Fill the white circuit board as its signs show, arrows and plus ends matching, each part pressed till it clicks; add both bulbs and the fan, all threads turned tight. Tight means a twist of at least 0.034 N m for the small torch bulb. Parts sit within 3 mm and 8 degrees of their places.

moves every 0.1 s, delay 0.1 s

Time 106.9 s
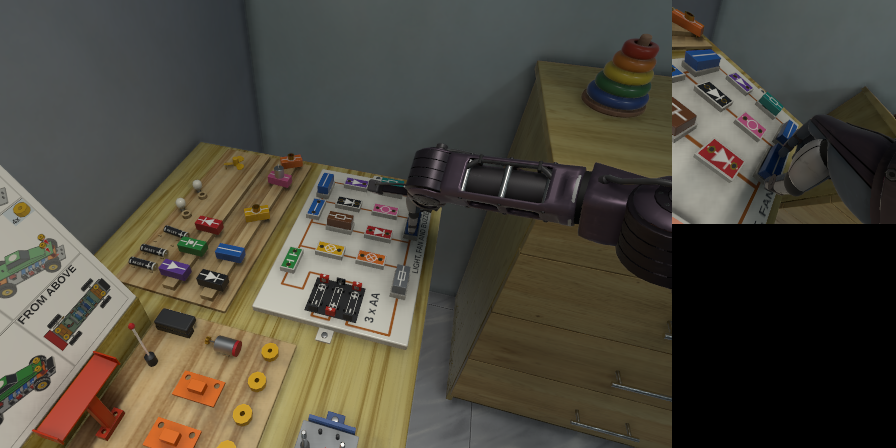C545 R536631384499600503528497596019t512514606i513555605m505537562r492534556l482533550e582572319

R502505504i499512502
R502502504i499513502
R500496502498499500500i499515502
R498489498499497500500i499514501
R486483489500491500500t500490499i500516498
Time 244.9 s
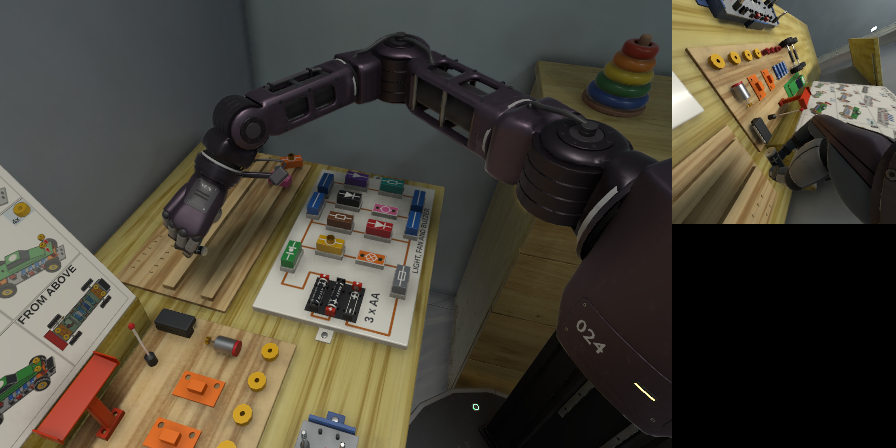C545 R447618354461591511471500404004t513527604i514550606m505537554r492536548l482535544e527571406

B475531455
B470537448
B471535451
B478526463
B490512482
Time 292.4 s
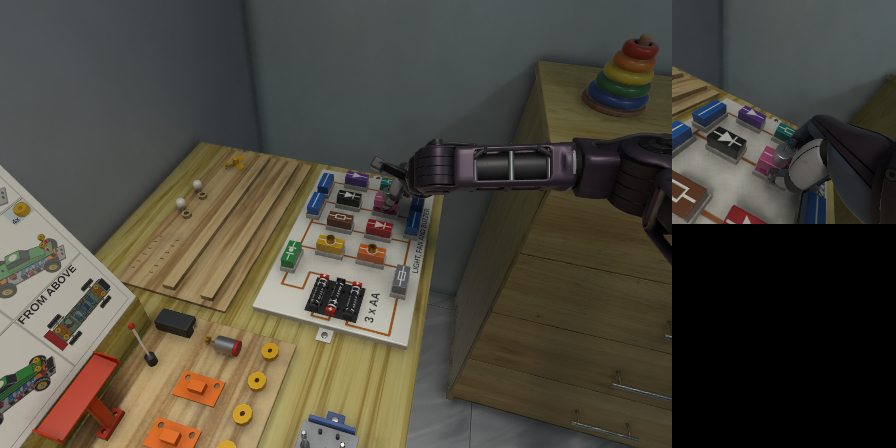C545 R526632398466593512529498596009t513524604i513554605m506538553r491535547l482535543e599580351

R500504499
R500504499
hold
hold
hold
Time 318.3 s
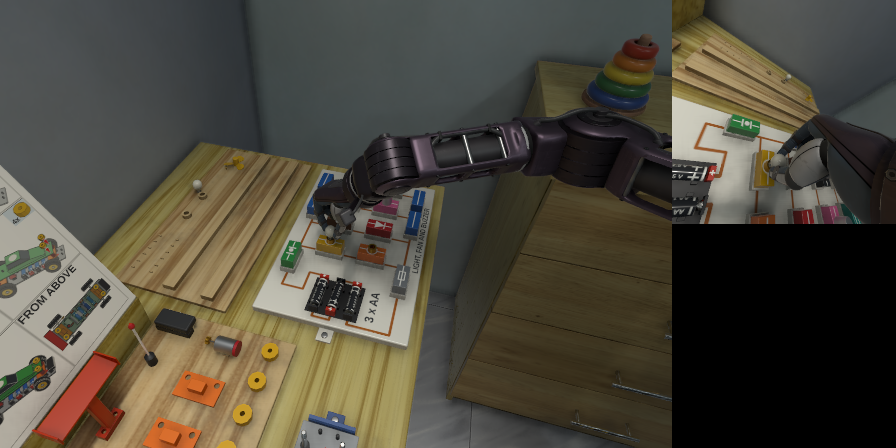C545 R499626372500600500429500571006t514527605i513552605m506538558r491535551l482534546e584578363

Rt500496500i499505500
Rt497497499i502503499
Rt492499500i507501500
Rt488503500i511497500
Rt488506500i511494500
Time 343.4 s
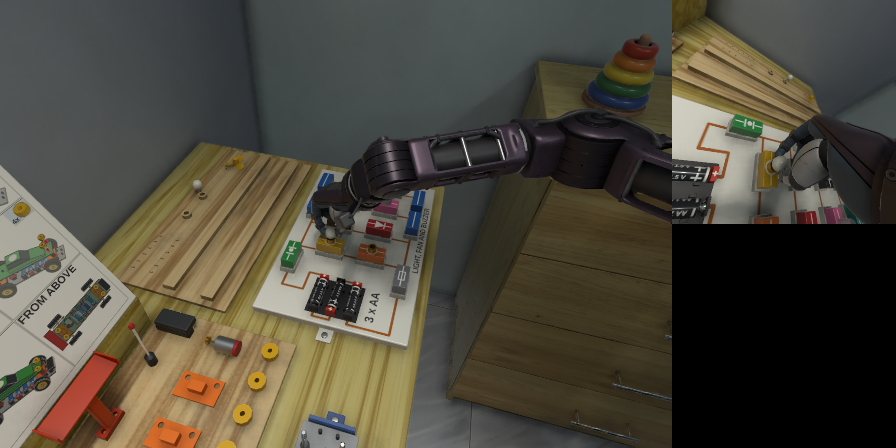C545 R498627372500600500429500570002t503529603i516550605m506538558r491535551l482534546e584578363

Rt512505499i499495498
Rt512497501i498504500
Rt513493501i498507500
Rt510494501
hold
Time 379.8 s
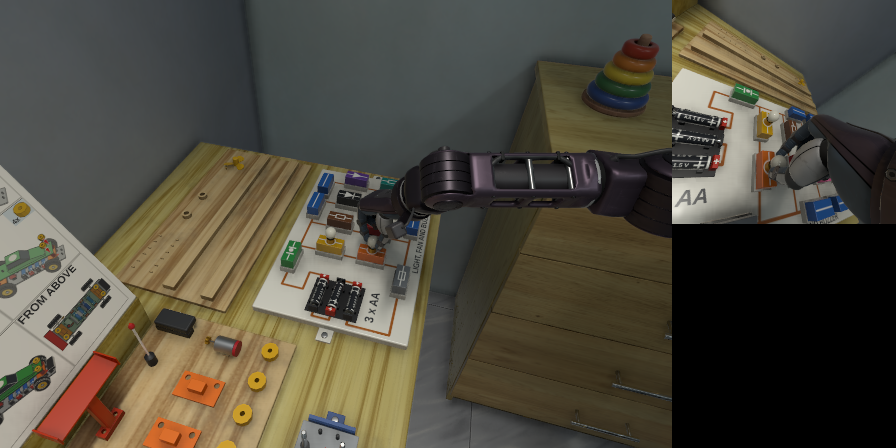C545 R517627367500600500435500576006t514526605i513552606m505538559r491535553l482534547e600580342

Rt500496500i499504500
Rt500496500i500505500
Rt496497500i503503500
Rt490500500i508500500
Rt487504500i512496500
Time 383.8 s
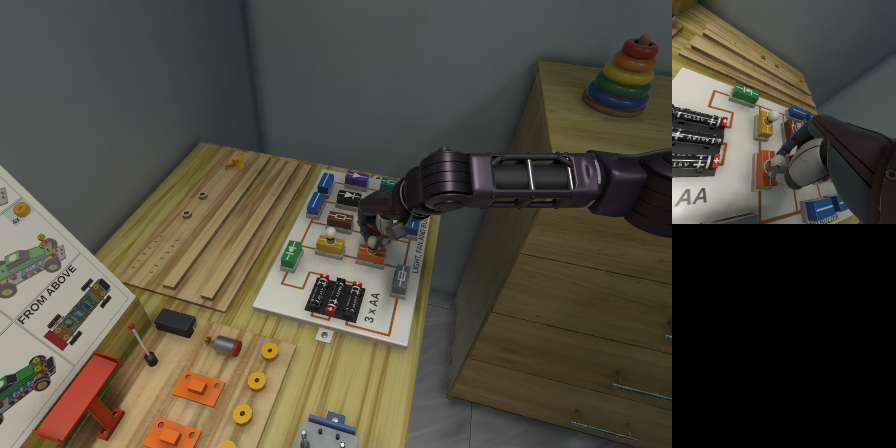C545 R517627367500600500435500576006t515526605i514552606m505538559r491535553l482534547e600580342

Rt500496500
Rt495497500i503503500
Rt489501500i509499500
Rt486505500i512495500
Rt490507500i510493500
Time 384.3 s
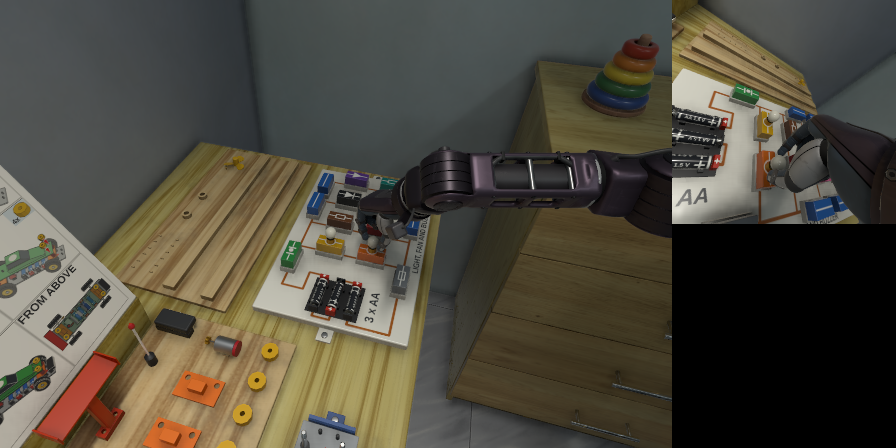C545 R517627367499600500434500576011t508523605i518556606m505538559r491535553l482534547e600580342

Rt497508499i503492499
Rt506511499i497489498
Rt510513498i493487496
Rt512508499i495491497
Ri495492497
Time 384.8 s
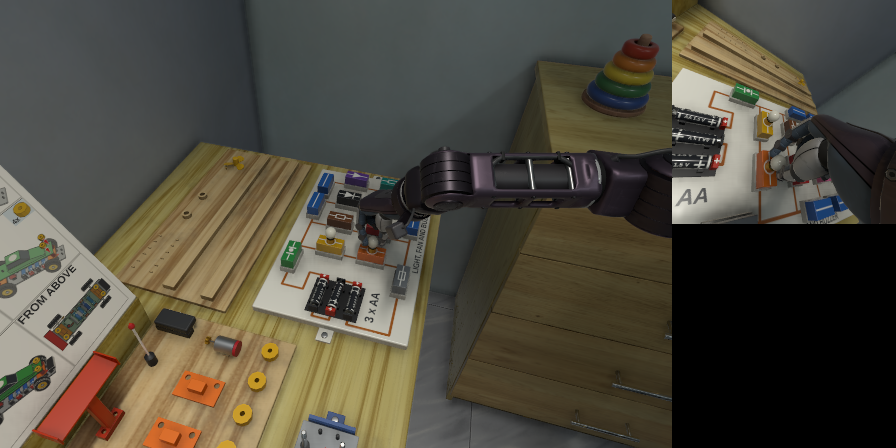C545 R517627367499600500434500576000t503531605i523547606m505538559r491535553l482534547e600580342

Rt511508498
Rt511509497i495491496
Rt510511496i495490495
Rt510512496i495489495
Rt509513495i496488495
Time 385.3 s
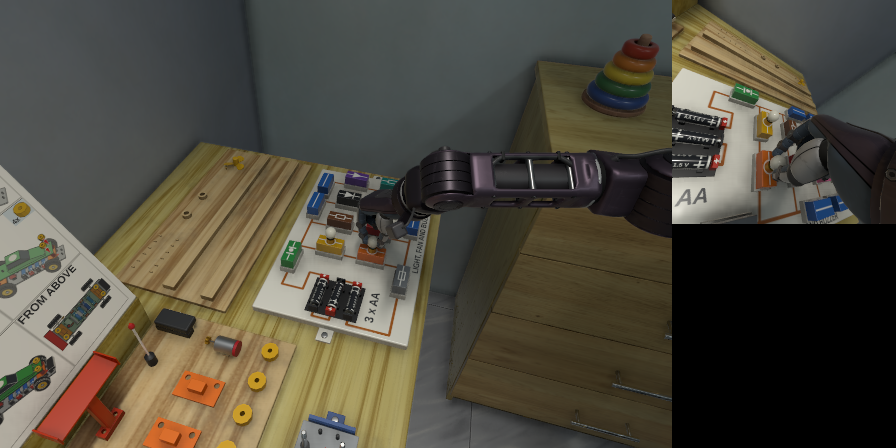C545 R517627367499600500435500576005t509527605i518550606m505538559r491535553l482534547e600580342

Rt508514495
hold
Rt502500499i499501500
Rt501497499i499504500
Rt501496500i499505500
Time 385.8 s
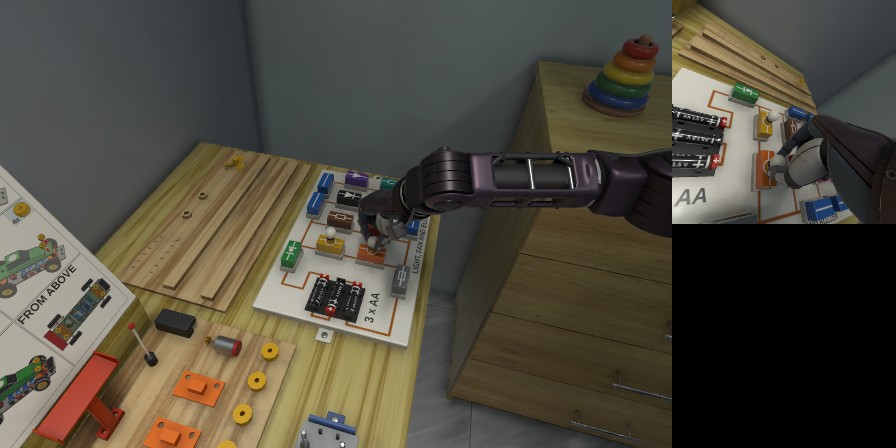C545 R517627367499600500435500576007t515525605i513553606m505538559r491535553l482534547e600580342

Rt497497500i501503500
R501500499t491499500i506501500
Rt486503500i511497500
Rt487506500i512494500
Rt494508500i507493500
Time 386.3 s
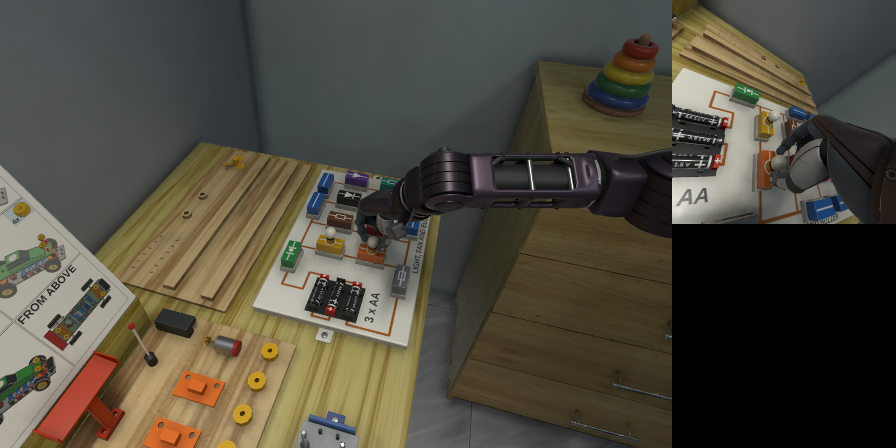C545 R517627367499600500434500576010t505524605i521555606m505538559r491535553l482534547e600580342

Rt503510499i499490498
Rt510513498i494487496
Rt510512498i493487496
Rt511507499i495491497
Rt511507499
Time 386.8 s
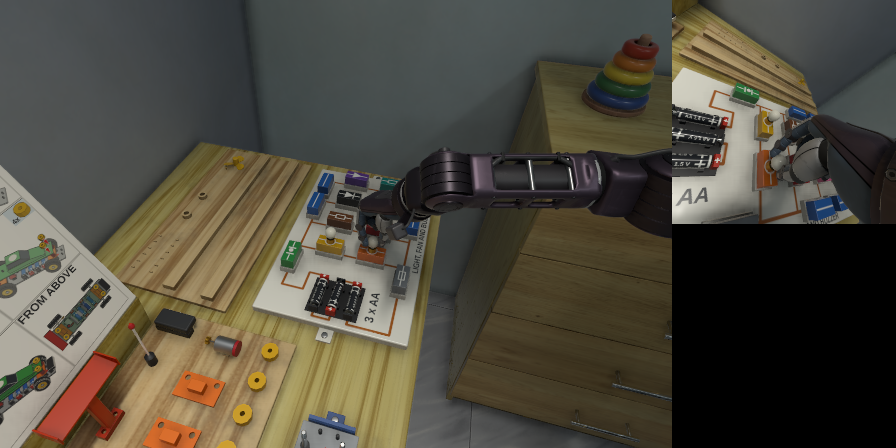C545 R517627367499600500434500576000t503531605i523547606m505538559r491535553l482534547e600580342

Rt511509498i495491496
Rt511510496
Rt510511496i494490495
Rt510512495
Rt509514495i496488495
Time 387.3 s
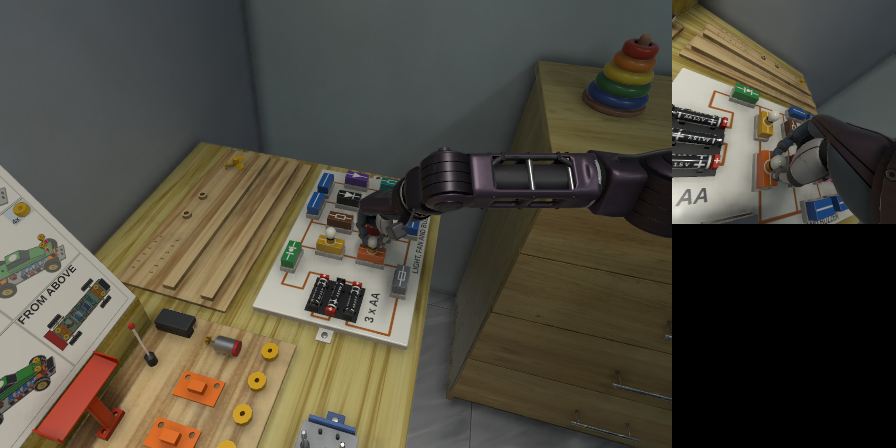C545 R517627367499600500434500576005t510527605i518551606m505538559r491535553l482534547e600580342

hold
hold
Rt502498500i498502500
Rt502495500i498505500
Rt500496500i499505500
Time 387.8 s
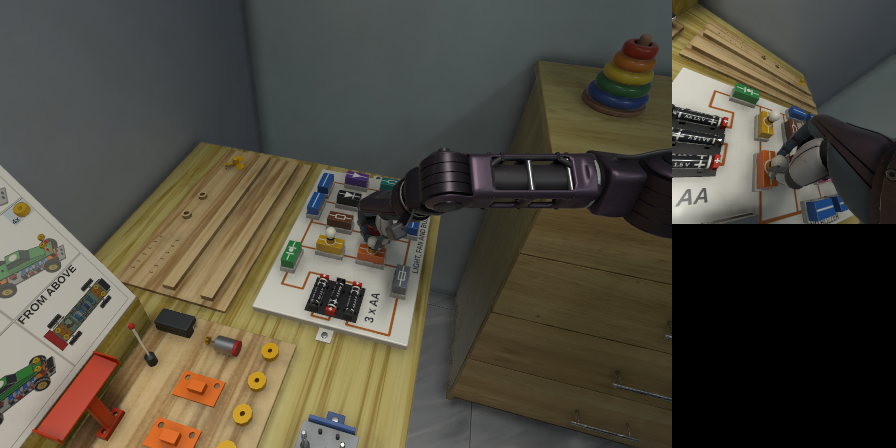C545 R516627367499600500434500575007t513525605i513553606m505538559r491535553l482534547e600580342

Rt495498500i505502500
Rt489502500i510499500
Rt487505500i513495500
Rt491507499i509493499
Rt499509499i502491499
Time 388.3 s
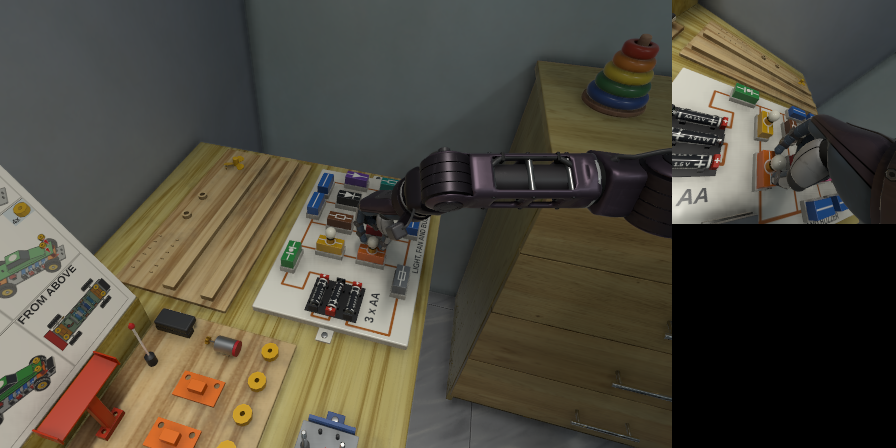C545 R517627367500600500435500576008t503525605i524553606m505538559r491535553l482534547e600580342

Rt507512498i495488497
Rt510513498i493487496
Rt511508499i494491497
hold
Rt511508498
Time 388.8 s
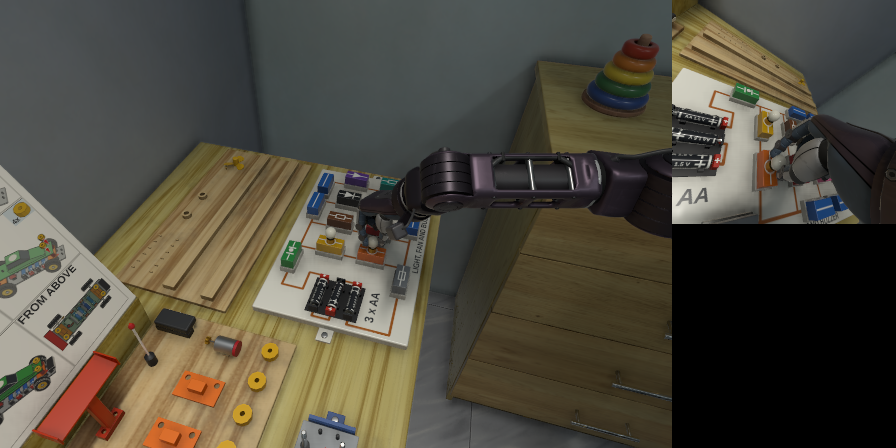C545 R517627367499600500434500576000t503531605i522547606m505538559r491535553l482534547e600580342

Rt512509497i496491496
Ri495490495
Rt512511496
Ri495489495
Rt513512496
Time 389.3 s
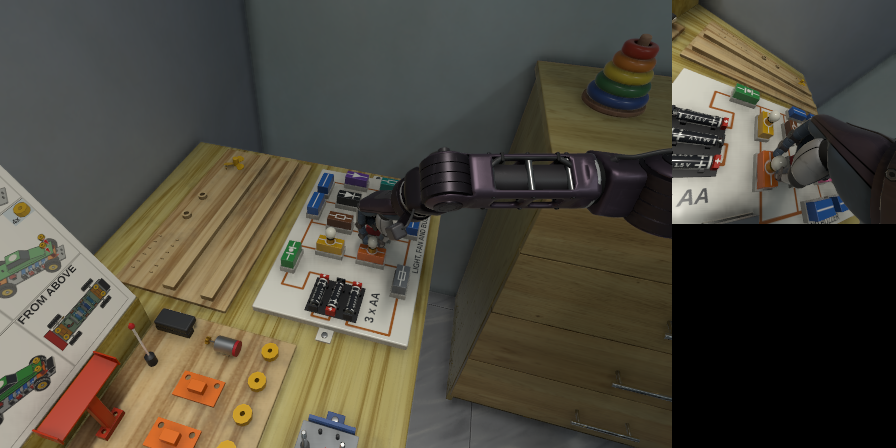C545 R516627367499600500434500575002t504529604i518549606m505538559r491535553l482534547e600580342

Rt513513496i498488496
Rt511510497i499491497
Rt512503499i499499499
Rt513495501i498506500
Rt513494501i498507500
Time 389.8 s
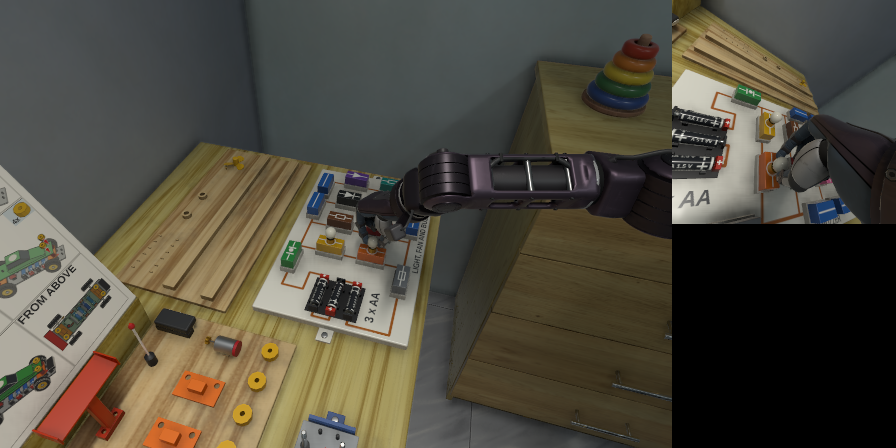C545 R516627366499600499434500575006t509526604i514551605m505538559r491535553l482534547e600580342

Rt506496501
Rt500498500
Rt498499500i501501500
Rt499500500i500501500
Ri499500500m500500501r500500501l500500501
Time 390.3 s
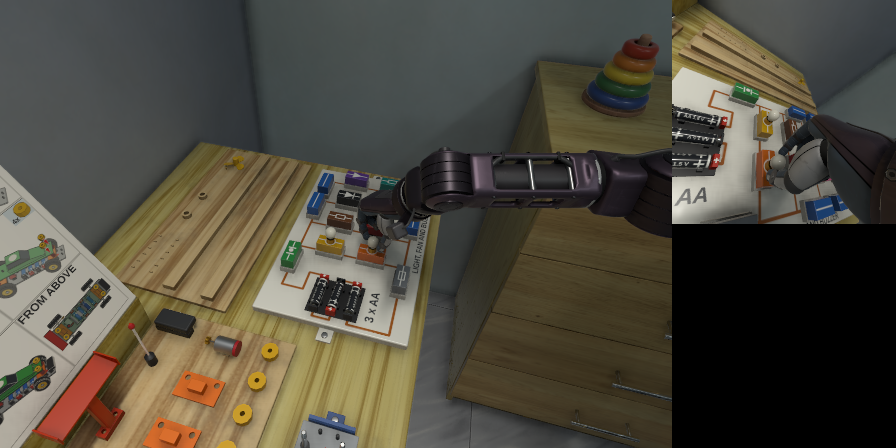C545 R517627367500600500435500576013t514522604i513557605m505538559r491535553l482534547e600580342

Rt499500500i499500500m500499503r500500502
Rl500500501
Rt499499500i500501500l500500501
R501498500m500500501l500500501
R501496500i500501500r500499501
R501491500t500499500l501500501
R501486500500501500500
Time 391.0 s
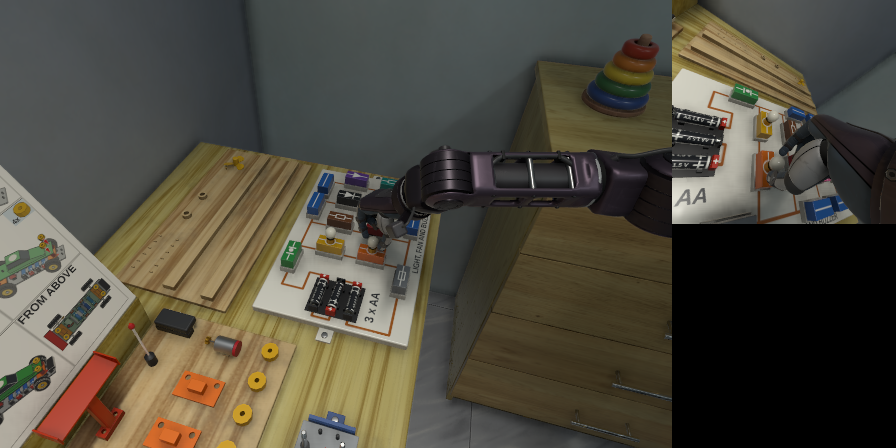C545 R517626367499600500435500576014t513521605i513558606m505536562r491534555l481534549e600580342

R502479503499504502500
R503475506498507504500l500499501
R504476509498508505500
R503482509498506504500
R502490505499504502500
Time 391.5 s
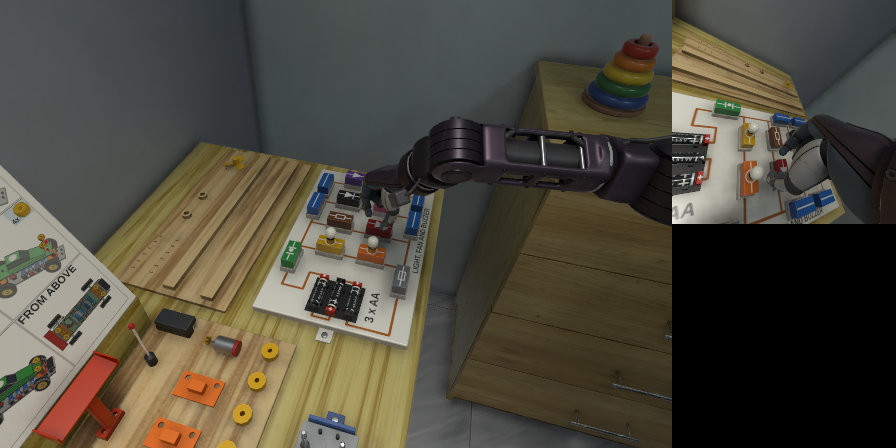C545 R517615371493600497442499582014t513521604i513558606m505536562r491534555l482533550e602577343

hold
R501499499
hold
B501499500
B504495500
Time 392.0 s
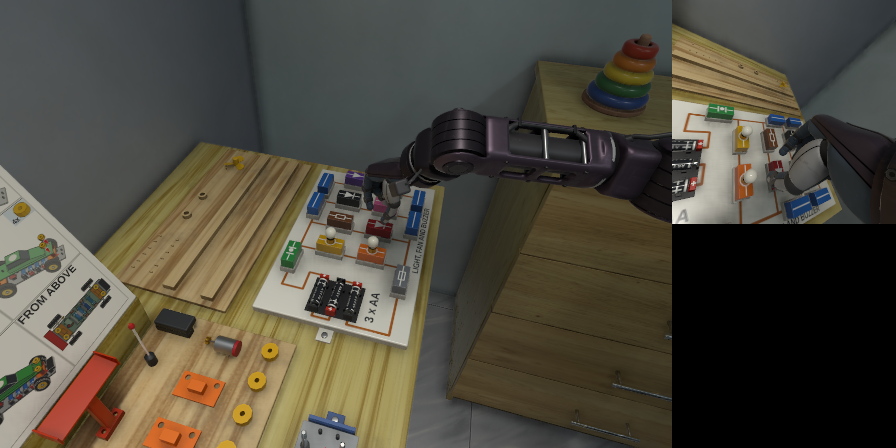C545 R518614371493600497444499583014t513521604i513558606m505536562r491534555l482533550e602576344

B509488500
B516479500
B522471500
B528464500
B533457501
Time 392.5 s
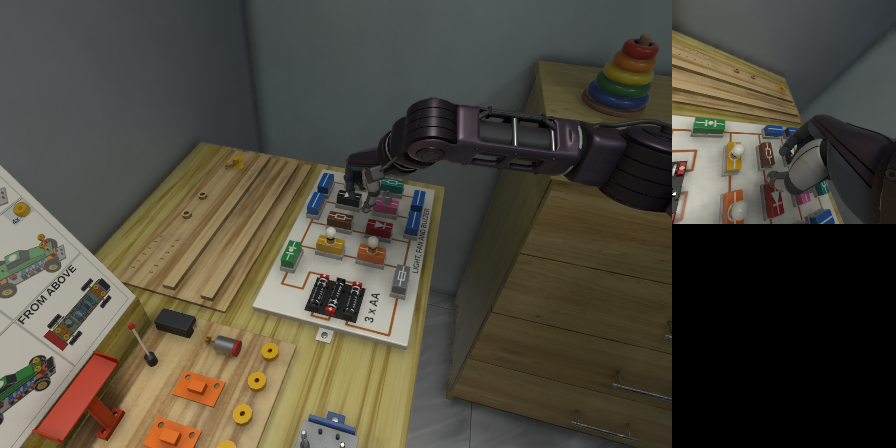C545 R506614381493600497444499583014t513521604i513558606m505536562r491534555l482533550e590576353

B537452501
B540448500
B542445500
B542445500
B542445501
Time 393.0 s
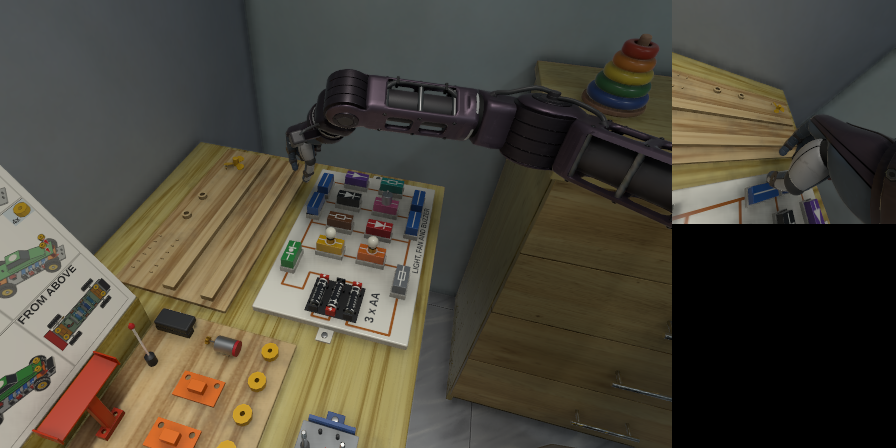C545 R479615402493600497444499583014t513521604i513558606m505536562r491534555l482533550e564576374

B542446500
B540449500
B537452500
B533457501
B528464501
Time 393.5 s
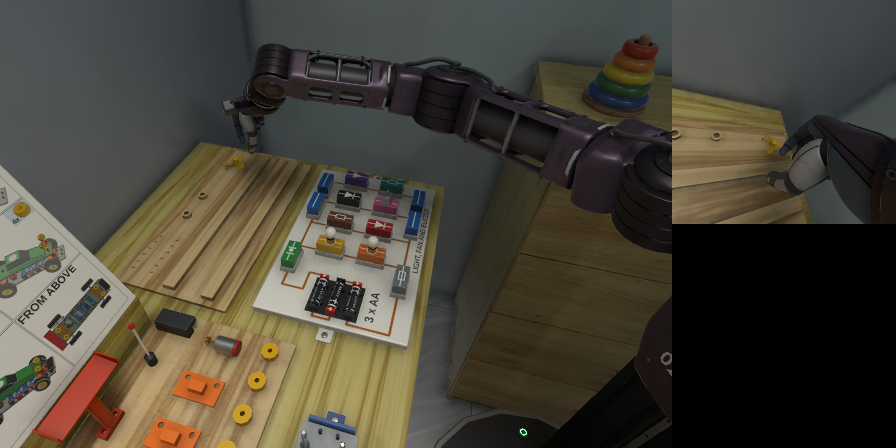C545 R453615422493600497443499582014t513521604i513558606m505536562r491534555l482533550e538576395

B522471500
R502498498 B516479500
B510487500
hold
hold
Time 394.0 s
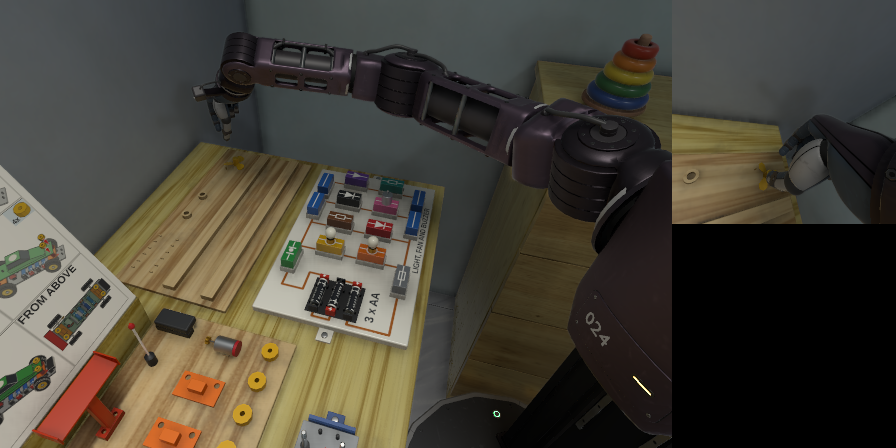C545 R443615430493600497443499582014t513521604i513558606m505536562r491534555l482533550e528576403

hold
hold
hold
hold
hold
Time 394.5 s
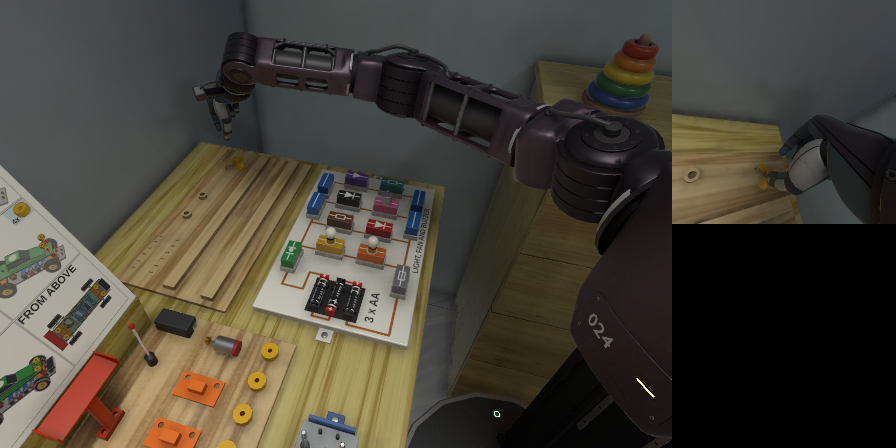C545 R444615430493600497443499582014t513521604i513558606m505536562r491534555l482533550e528576402

R503508505499504503500t500501500i500499500
R504518512497509506500
R506530520494515508500
R506536522493518510500i500499500
R505533516495514509500
